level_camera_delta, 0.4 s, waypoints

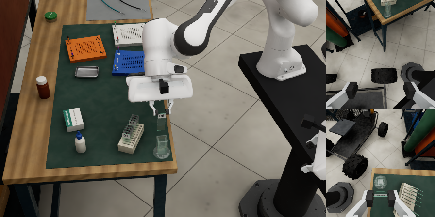R 24 920 943, 10 71 -70, -99 -1 -15, 24. L 411 854 718, -58 79 17, 37 7 93, 80. Camera 1080, 2 69 72, 100 -3 0

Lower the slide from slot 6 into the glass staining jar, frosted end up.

R501501492500500499492 L500500500
